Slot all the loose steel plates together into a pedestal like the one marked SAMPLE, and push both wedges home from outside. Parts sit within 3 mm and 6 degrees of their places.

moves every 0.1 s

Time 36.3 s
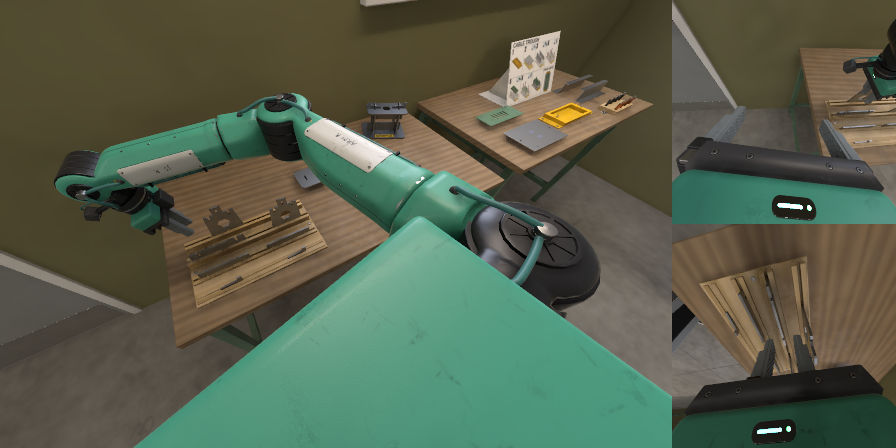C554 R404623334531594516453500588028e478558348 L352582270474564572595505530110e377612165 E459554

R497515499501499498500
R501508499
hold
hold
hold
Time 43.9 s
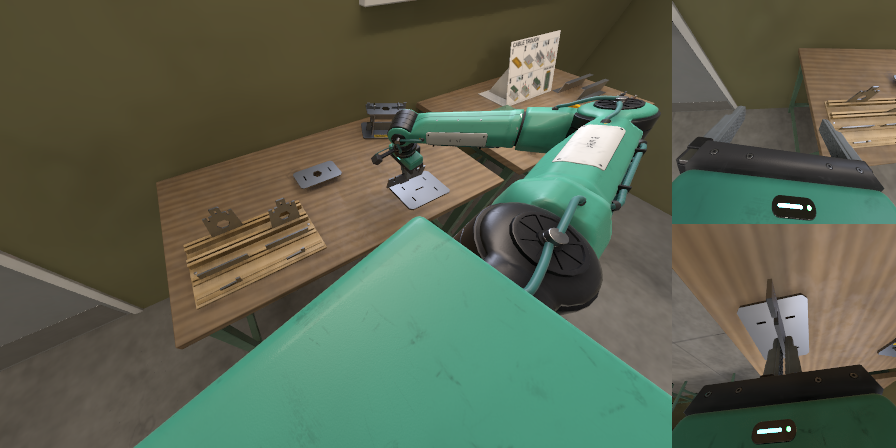C554 R566635402532593518451500587004e622556340 L351582270473564572595506530110e376612164 E459554

R545514504e516505478
R535519503e509504487
R519518502e502502496
R506513500
R500506499
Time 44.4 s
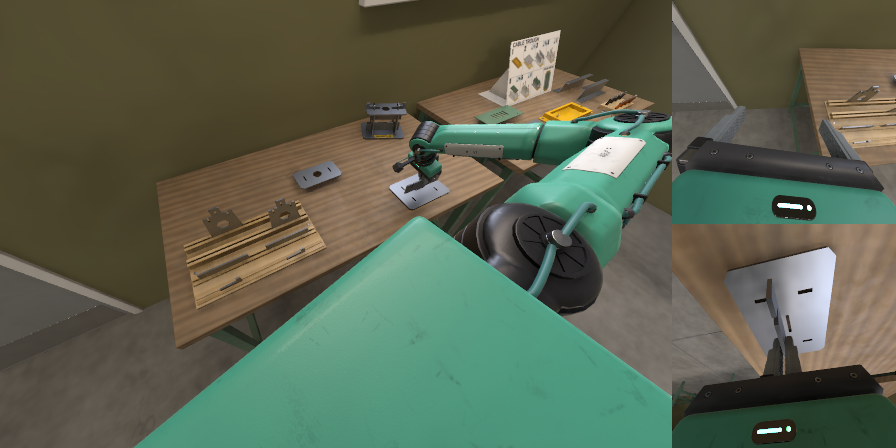C554 R582644404532593518452500587004e627557334 L351583270473564572595506530110e376612164 E459554

hold
hold
hold
hold
hold
R499498498
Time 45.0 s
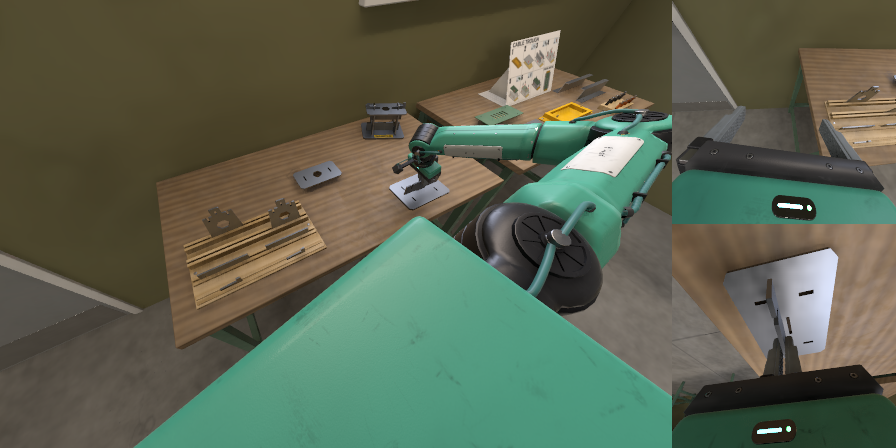C554 R582645404533593518451500587004e627557334 L351583270473564572595506530110e376612164 E459554

R498497498
hold
hold
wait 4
R501500502
R502501506
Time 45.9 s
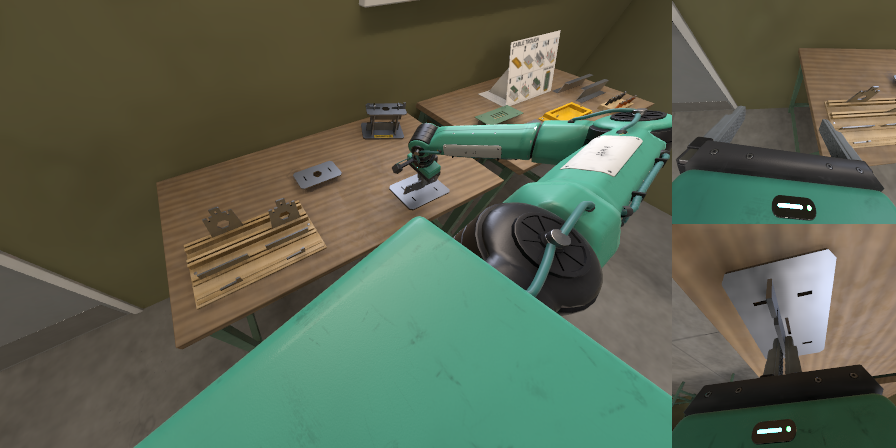C554 R582645405533593518451500587004e626557335 L351583270473564572595506530110e376612164 E459554

R503501507501499500500
R503501507
hold
hold
hold
R500498499
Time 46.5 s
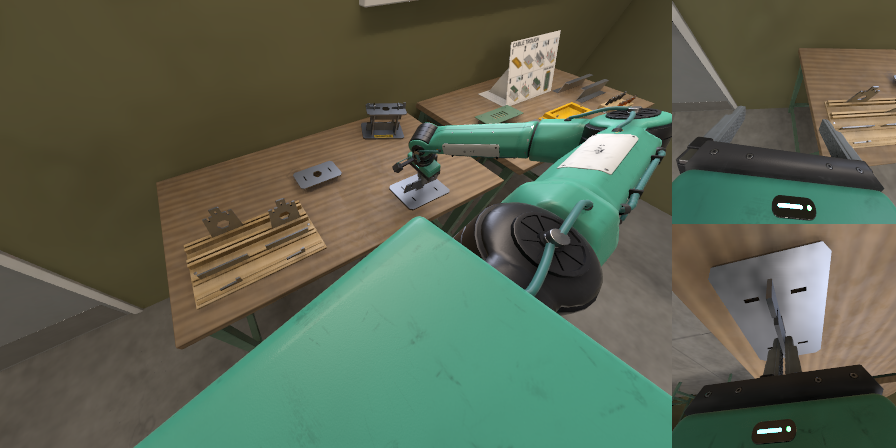C554 R583646408532593519451499587004e626557336 L351583270473564572595506530110e376612164 E459554

hold
hold
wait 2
R501499499501499498500
R501501499503499497500
R500502499504499497500
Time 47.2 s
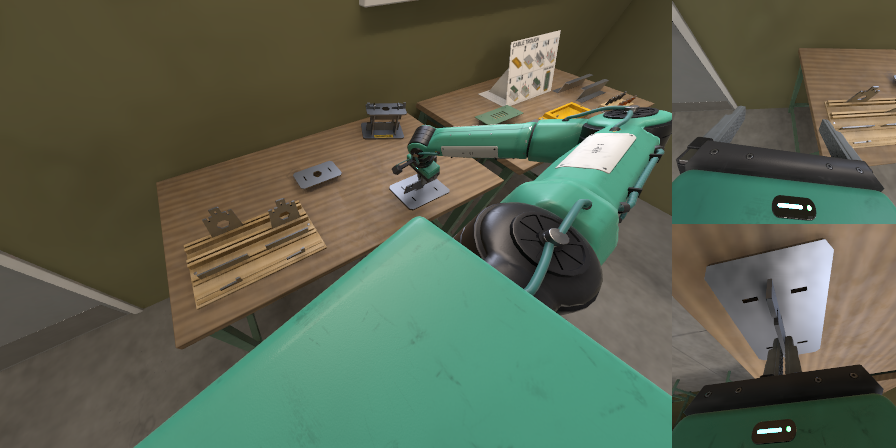C554 R583647408535591522450498586004e625557337 L351583270473564572595506530110e376612164 E459554

R500502499504499498500
R500502498
R500501498
R500500498
R501500497
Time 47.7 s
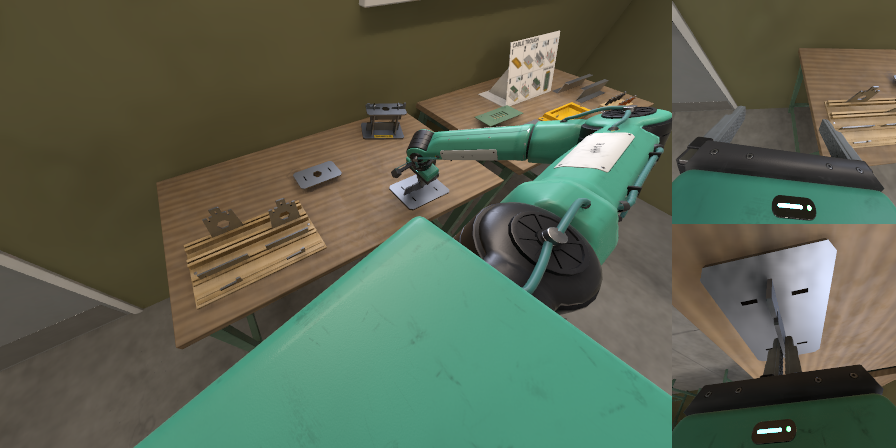C554 R583648408535590525449496586004e625557337 L351583270473564572595506530110e376612164 E459554

R501500496
hold
R501499498498501499500
R501499499497501498500
R500499500496500498500
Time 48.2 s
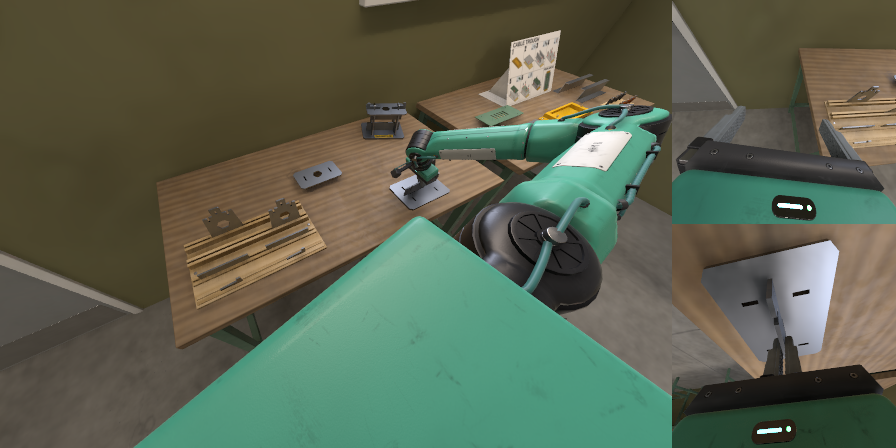C554 R583649408537590522450499586004e624557338 L351583270473564572595506530110e376612164 E459554

R499499500496500499500
R499499500
R499499500499500500500
R500499499500500502500
R500500498500500503500
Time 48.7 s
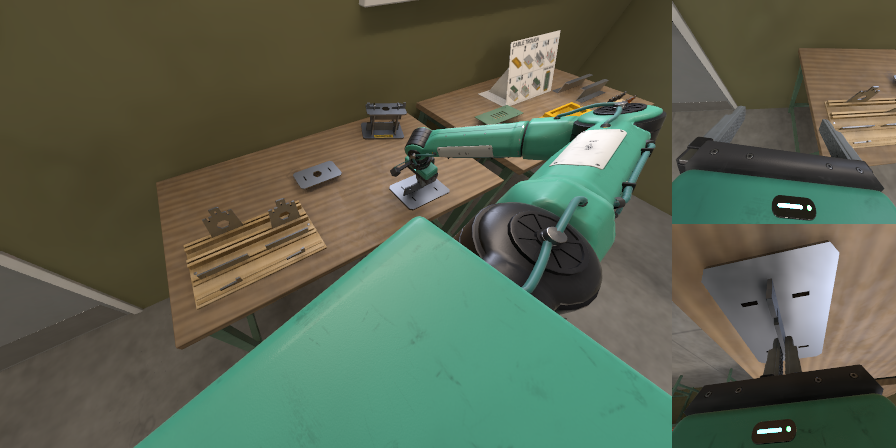C554 R583650408535592519450502587004e623556339 L351583270473564572595506530110e376612164 E459554

R500500498500500503500
R501501499
hold
hold
hold
R500500499500500500517
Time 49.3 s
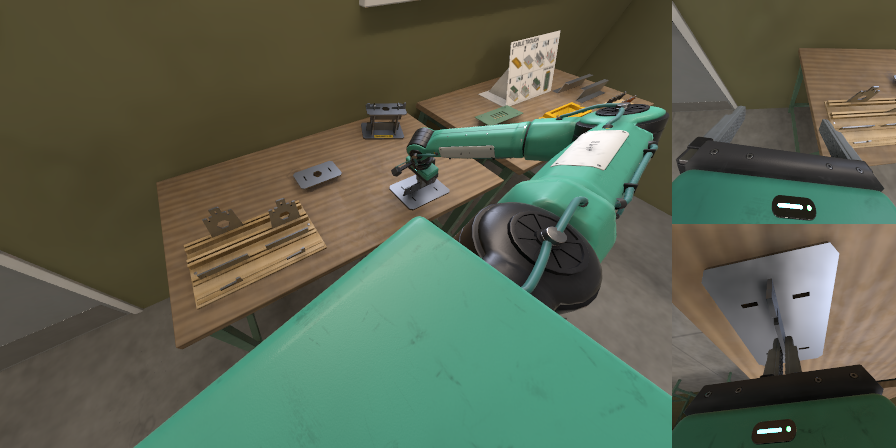C554 R583650408534592518450501586004e624556339 L351583270473564572595506530110e376612164 E459554

hold
hold
hold
hold
R501498498
hold
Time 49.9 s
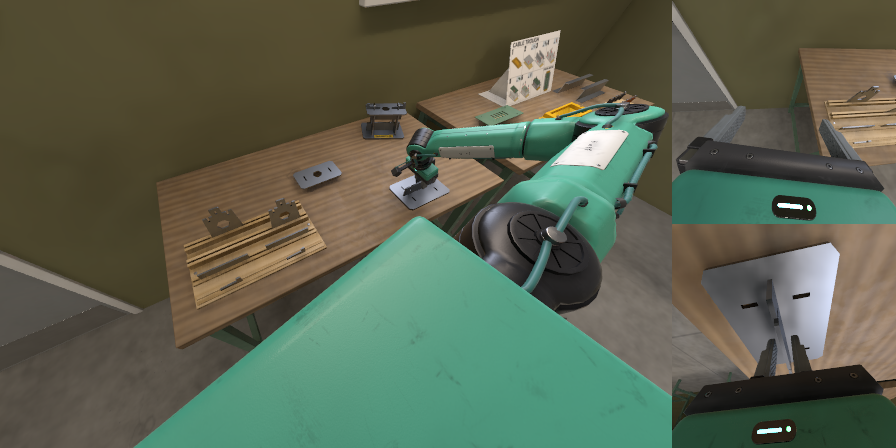C554 R583651408534592518450501586021e624556339 L351583270473564572595506530110e376612164 E459554

hold
hold
R500493499
R499485499
R495474498500500501500
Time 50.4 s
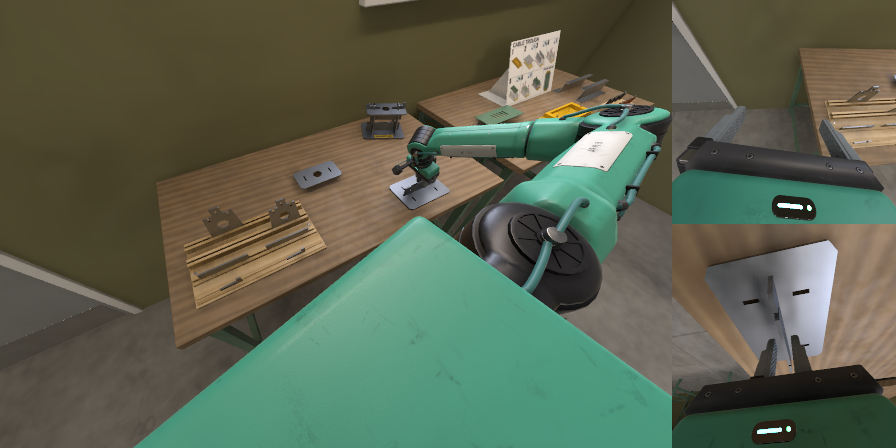C554 R583648408534592518450501586021e625556337 L351583270473564572595506530110e376612164 E459554

R487465498499500502500
R471468497498500504500
R455477496497500506500
R446484495496500507500
R443487495495500508508
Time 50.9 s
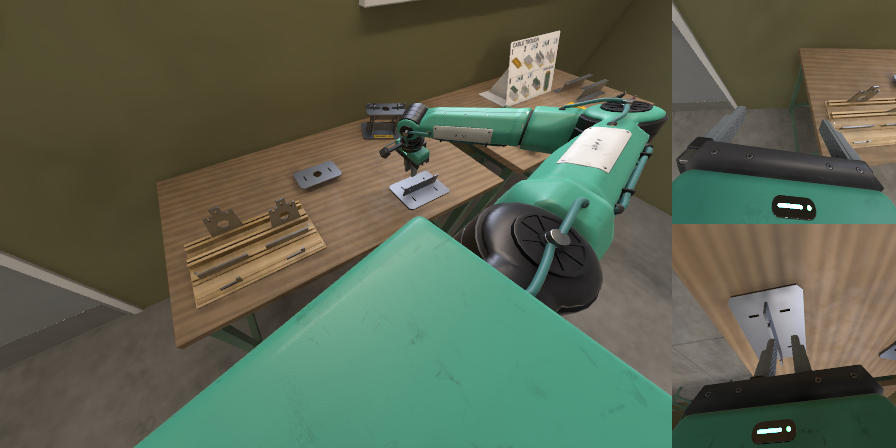C554 R565634406525596514450501586021e621555342 L351583270473564572595506530110e376612164 E459554

R444488493495500508500
R444488491496500508500
R445488489496500508500
R445488488495500508500e475492521 Le499500501
R446488486495500509500e474490520
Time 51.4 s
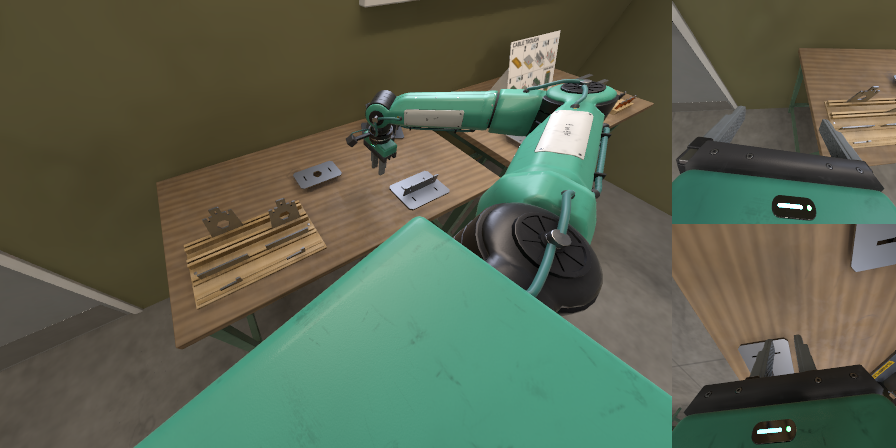C554 R534628401511599505450501586029e608553354 L351583270473564572595506530110e376612164 E459554

R446486484496500509500
R447487480496500508500
R448488479496500508500
R449488477495500508500
R449488474495500508500
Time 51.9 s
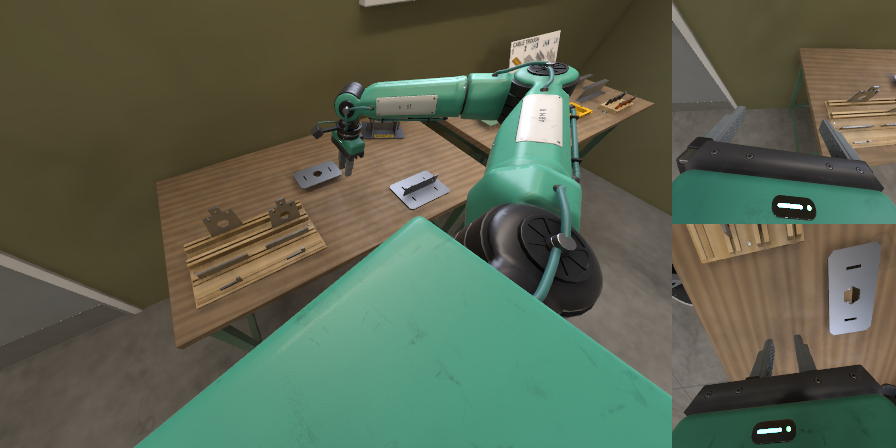C554 R505622391496600497450501587029e595549363 L352582270473564572595506530110e376612164 E459554

R450488472496500508500
R452488471496500508500e475495512
R453487469496500508500e475492511
R454487467496500508500
R455488467496500508500
